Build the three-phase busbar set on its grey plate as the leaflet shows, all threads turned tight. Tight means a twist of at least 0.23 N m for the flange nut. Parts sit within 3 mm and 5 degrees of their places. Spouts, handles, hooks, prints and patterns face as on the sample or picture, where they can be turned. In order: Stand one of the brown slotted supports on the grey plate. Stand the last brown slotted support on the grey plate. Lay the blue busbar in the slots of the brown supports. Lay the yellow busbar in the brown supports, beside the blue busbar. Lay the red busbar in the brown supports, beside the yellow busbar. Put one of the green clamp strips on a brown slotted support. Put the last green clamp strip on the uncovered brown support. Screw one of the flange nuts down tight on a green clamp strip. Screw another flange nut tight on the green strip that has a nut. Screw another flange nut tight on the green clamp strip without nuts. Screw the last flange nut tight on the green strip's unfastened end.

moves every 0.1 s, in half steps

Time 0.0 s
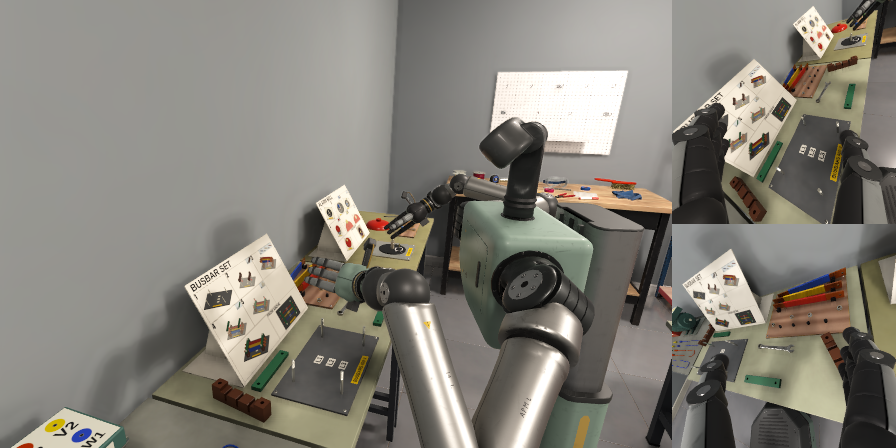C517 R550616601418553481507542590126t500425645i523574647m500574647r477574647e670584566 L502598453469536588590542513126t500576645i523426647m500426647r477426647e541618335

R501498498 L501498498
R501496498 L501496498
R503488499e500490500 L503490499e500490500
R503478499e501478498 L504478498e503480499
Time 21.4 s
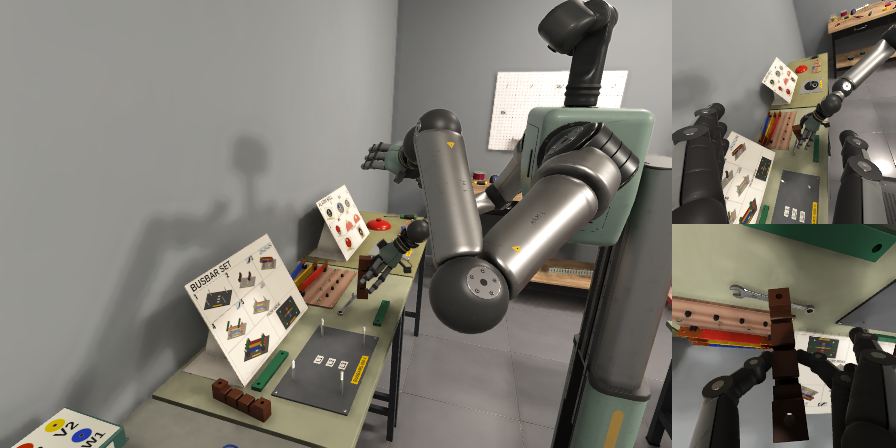C517 R522640557428569508502513401021t500481644i523579645m500519646r477579645e644581593 L535540489492537593590542491126t500576645i523426647m500426647r477426647e544560365

R485496450557450493500
R487496451558450492500
R486496448558448492500
R488498449558448492500
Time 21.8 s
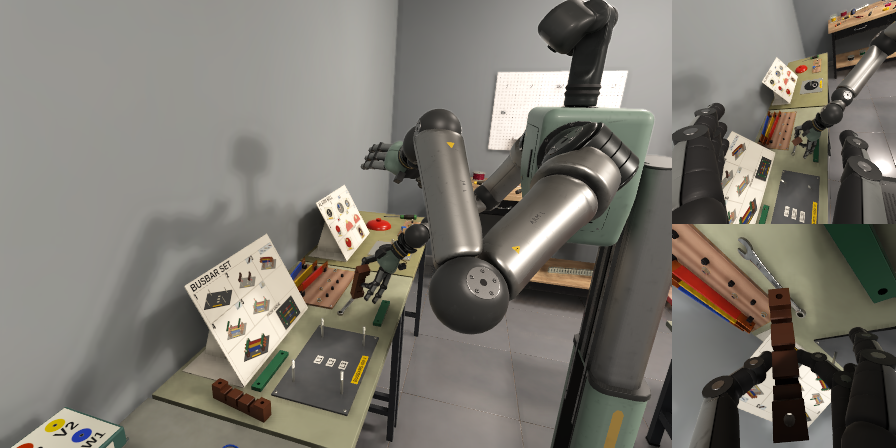C517 R518640546428569511538551423021t500481644i523579645m500519646r477579645e633582592 L535540489492537593590542491126t500576645i523426647m500426647r477426647e544560365

R488498449558448492500
R486498448559448490500
R486496448557448489500
R486496448557448489500
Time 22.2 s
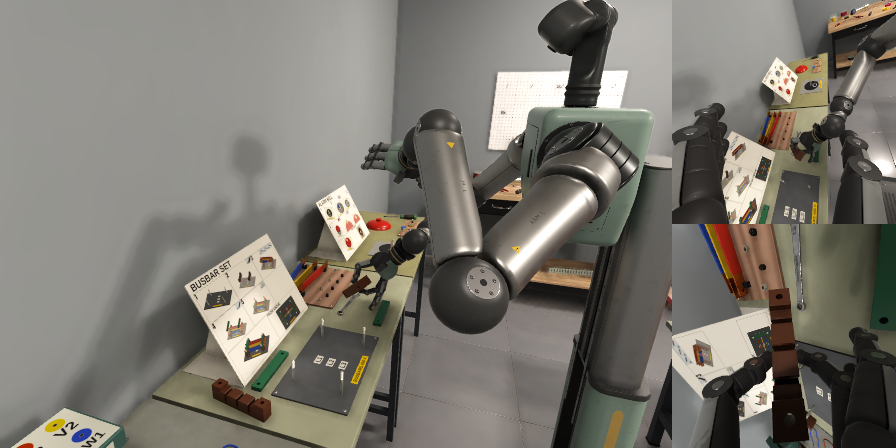C517 R515640535429569514564571471021t500481644i523579645m500519646r477579645e620580590 L535540489492537593590542491126t500576645i523426647m500426647r477426647e544560365

R487498451557450489500i500498500m500455470r500498500
R487498451555450488500
R488496449555450488500
R487496451555450488500
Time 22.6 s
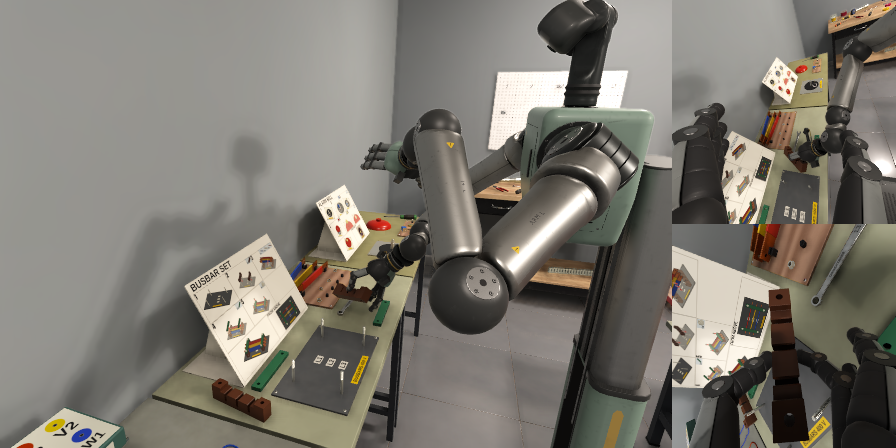C517 R512640524429568518570566527021t500481644i523577645m500519646r477577645e604575586 L535540489492537593590542491126t500576645i523426647m500426647r477426647e544560365

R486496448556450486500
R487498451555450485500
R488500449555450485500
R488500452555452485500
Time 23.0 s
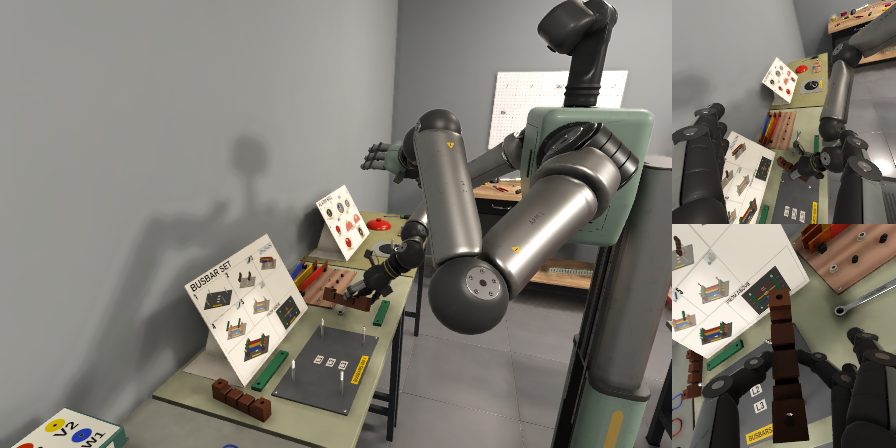C517 R508640513429568520556536574021t500481644i523577645m500519646r477577645e590572577 L535540489492537593590542491126t500576645i523426647m500426647r477426647e544560365

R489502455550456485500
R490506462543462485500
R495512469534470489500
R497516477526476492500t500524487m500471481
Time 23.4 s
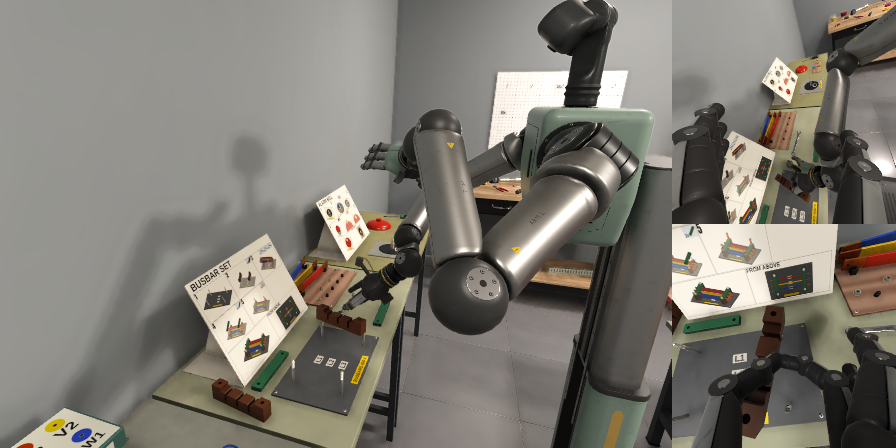C517 R506643505430568523536505593000t500491641i523577645m500501638r477577645e582572567 L535540489492536593590542491126t500576645i523426647m500426647r477426647e544560365

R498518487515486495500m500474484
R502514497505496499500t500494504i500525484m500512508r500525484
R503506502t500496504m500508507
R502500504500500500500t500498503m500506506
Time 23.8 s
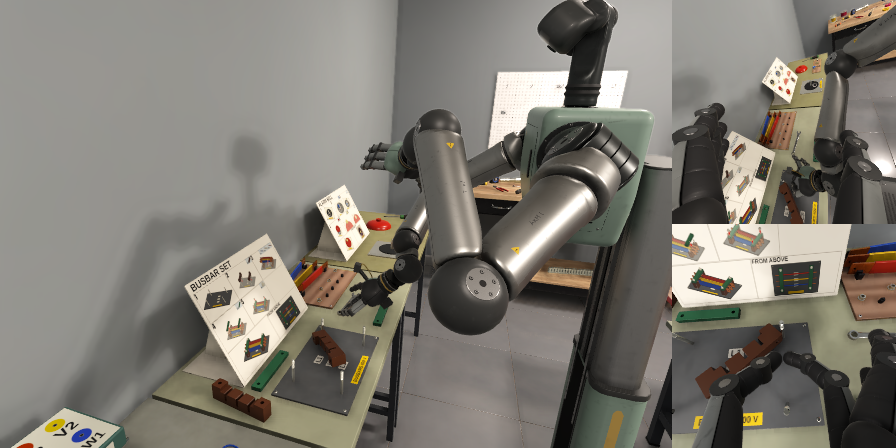C517 R505645504430568523532500595002t500488644i523597633m500508645r477597633e579571564 L535540489492536593590542491126t500576645i523426647m500426647r477426647e544560365

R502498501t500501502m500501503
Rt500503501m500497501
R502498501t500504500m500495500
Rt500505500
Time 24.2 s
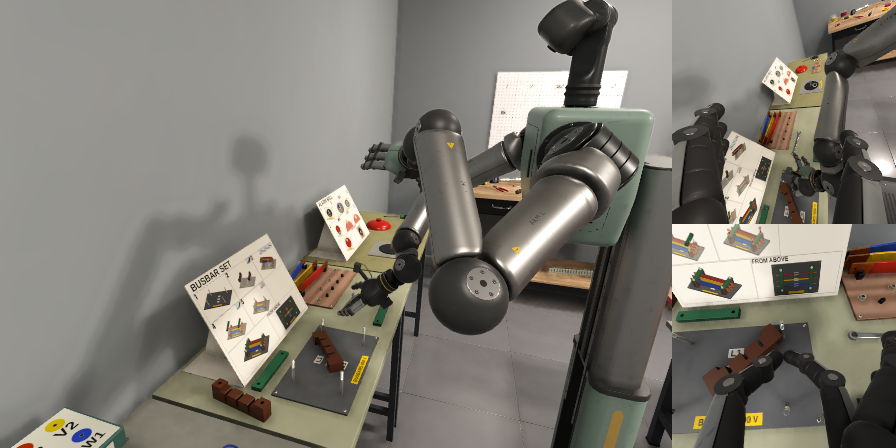C517 R505645504430568523532500595000t500490645i523602629m500506647r477602629e580571564 L535540489492536593590542491126t500576645i523426647m500426647r477426647e544560365

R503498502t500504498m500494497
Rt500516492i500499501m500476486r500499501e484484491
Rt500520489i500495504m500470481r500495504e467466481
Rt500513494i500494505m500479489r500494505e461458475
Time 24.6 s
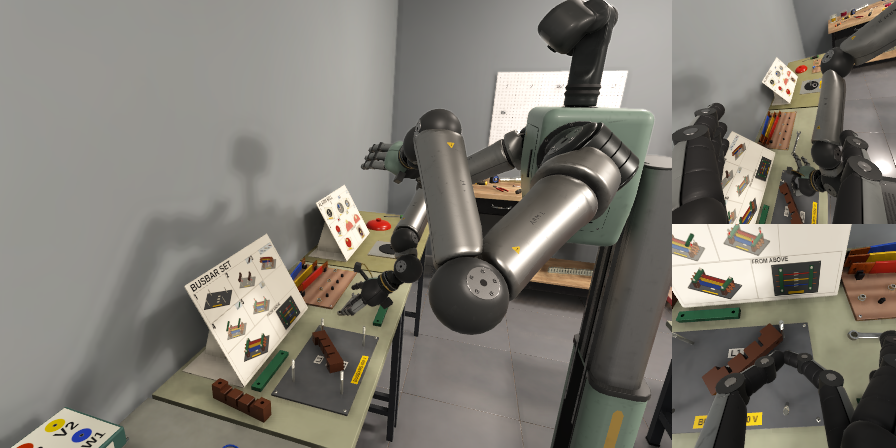C517 R505645504430568523532501595000t500493644i523600631m500504646r477600631e576567562 L535540489492536593590542491126t500576645i523426647m500426647r477426647e544560365

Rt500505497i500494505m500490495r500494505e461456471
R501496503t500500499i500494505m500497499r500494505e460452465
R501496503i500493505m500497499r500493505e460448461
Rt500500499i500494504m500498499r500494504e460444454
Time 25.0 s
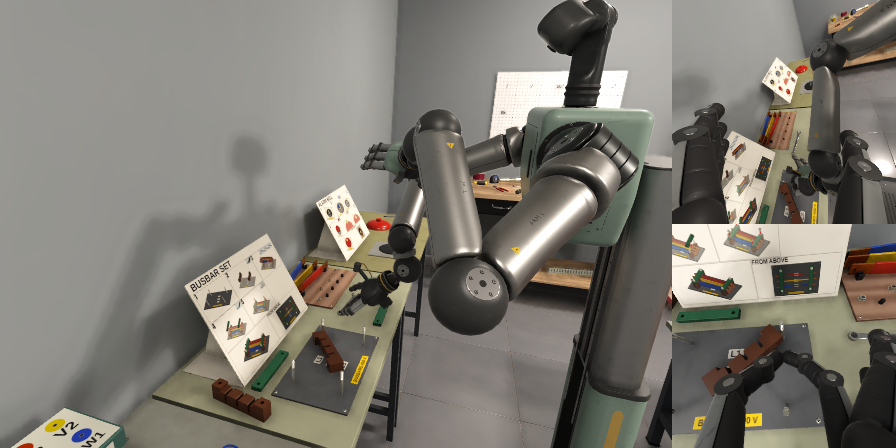C517 R505645504430568523532501595000t500491644i523592637m500505646r477592637e568557556 L535540489492536593590542491126t500576645i523426647m500426647r477426647e544560365

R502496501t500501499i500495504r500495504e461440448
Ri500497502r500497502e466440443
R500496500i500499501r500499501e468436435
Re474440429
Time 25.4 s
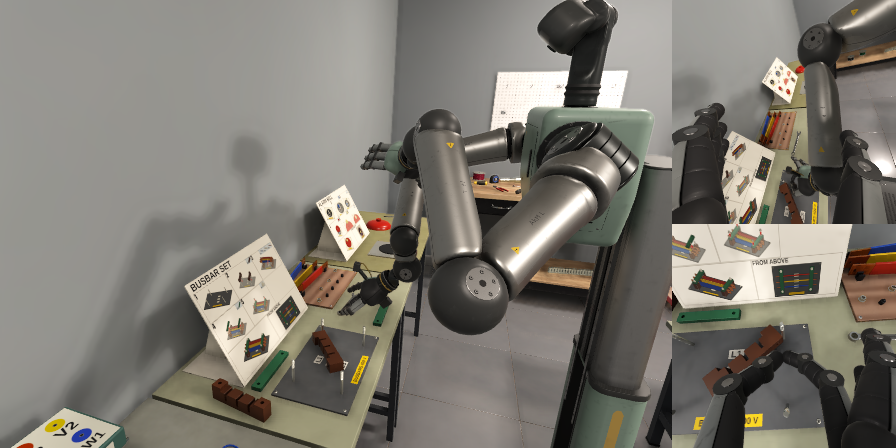C517 R505645504430568523531500595000t500490644i523589639m500505646r477589639e560543544 L535540489492536593590542491126t500576645i523426647m500426647r477426647e544560365

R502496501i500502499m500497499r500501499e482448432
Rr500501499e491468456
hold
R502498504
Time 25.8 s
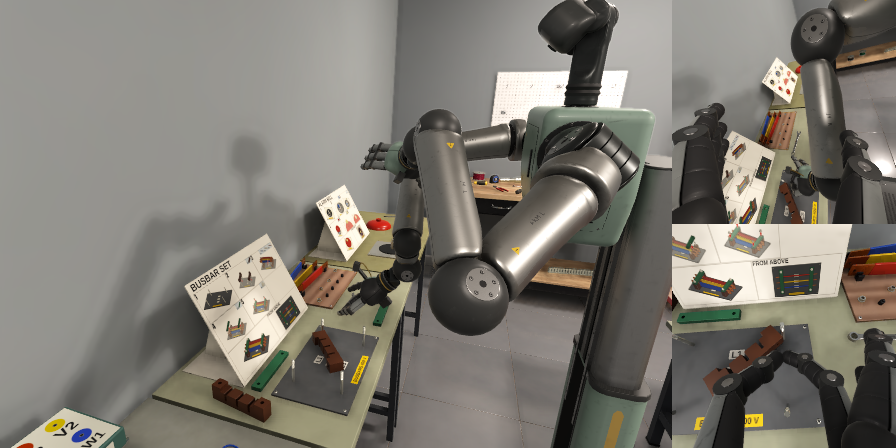C517 R505645504431568523532500595000t500490644i523591638m500505646r477590638e557536534 L535540489492536593590542491126t500576645i523426647m500426647r477426647e544560366

R502498504499500502500r500501500
Rt500502499
B500502500
B499507499
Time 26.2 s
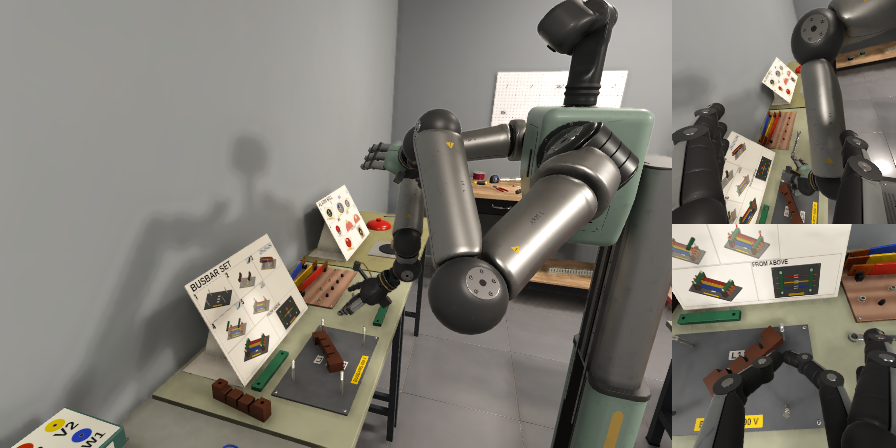C517 R505645504430568523532501595000t500490644i523591638m500505646r477591638e557536534 L535540489492537593590542491126t500576645i523426647m500426647r477426647e544560365

B498515497
B497524495
B497533494
B496540492
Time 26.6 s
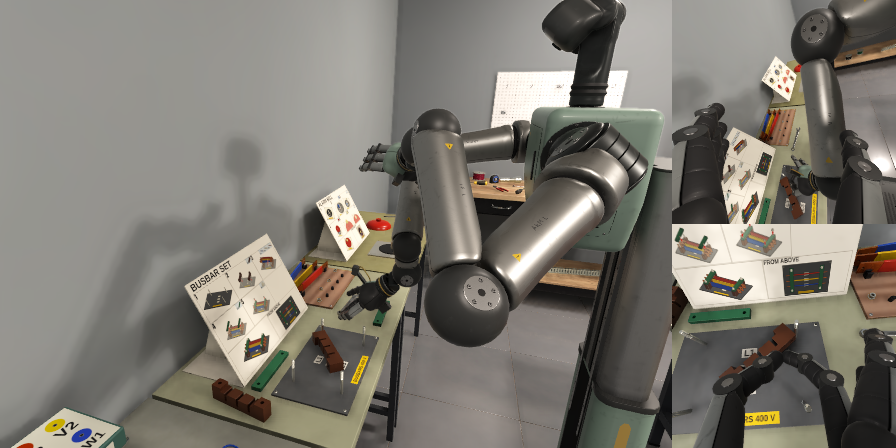C517 R504645496430568524533501594000t500490644i523591638m500505646r477591638e556536526 L533540480493537593590542490126t500576645i523426647m500426647r477426647e540560357

B496547491
B495551490
Rt500503500 B494556490
B494558489
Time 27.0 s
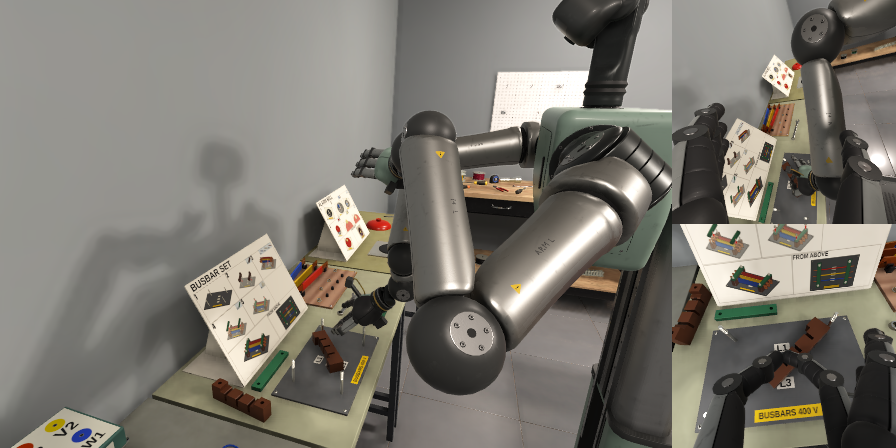C517 R499645477431568526536501593000t500491644i523591638m500505646r477591638e553536507 L528540460496537593590542487126t500576645i523426647m500426647r477426647e532560339

Rm500496498 B494561488
B494561488
Rt500502499 B494561489
B495558489
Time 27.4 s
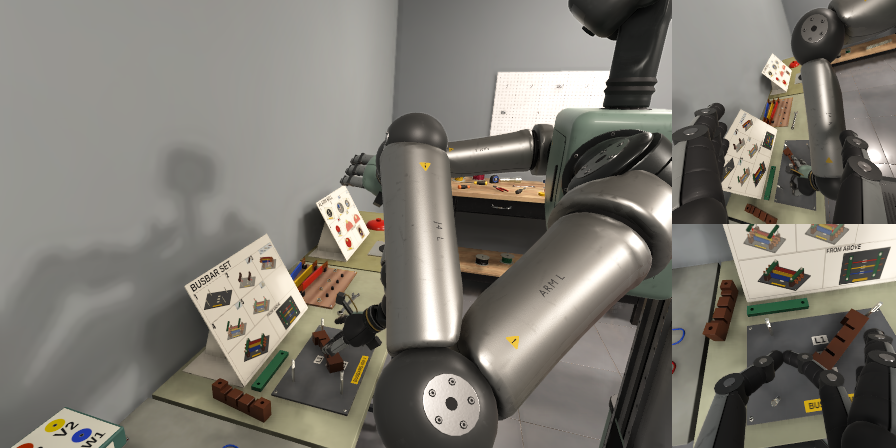C517 R493645455432568529539501592000t500491645i523591638m500505646r477591638e548536484 L521540438500536593589542484126t500576645i523426647m500426647r477426647e522560317

B495556489
B495551490
B495546491
Rm500497499 B496539493
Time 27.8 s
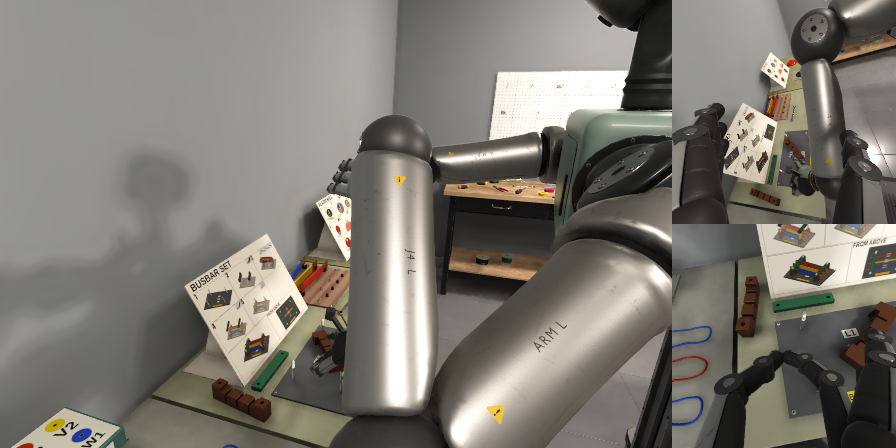C517 R488645439433568531542500591000t500491644i523591638m500505646r477591638e543536465 L515540420502536593589542481126t500576645i523426647m500426647r477426647e511560299

B497532494
R502498504500500500500 B498525495
B498516497
B499507499
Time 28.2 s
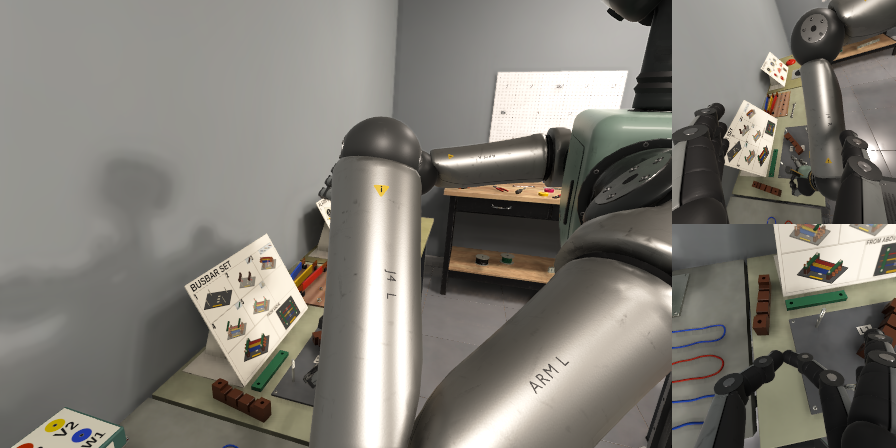C517 R485645431434568532543500590000t500491644i523591638m500505646r477591638e541536456 L512540412504536593588542480126t500576645i523426647m500426647r477426647e506560290

R505498503
hold
hold
Rm500496498
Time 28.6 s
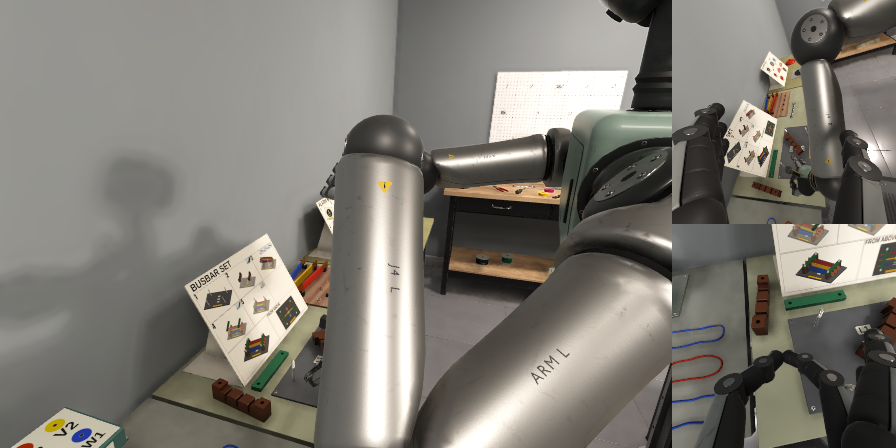C517 R486645433433568531543501590000t500491644i523591638m500505646r477591638e541536455 L513540414503537593588542480126t500576645i523426647m500426647r477426647e506560290

hold
hold
hold
hold
